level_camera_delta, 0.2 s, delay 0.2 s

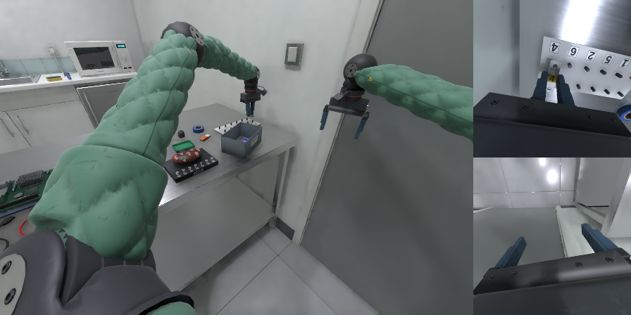R 382 294 618, 0 100 0, -77 0 63, 110. L 75 369 1007, 0 100 1, -79 0 -61, 19. Camera 430, 0 56 83, 100 0 0

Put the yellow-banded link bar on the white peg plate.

R500501499500500500500 L500501502500500500481
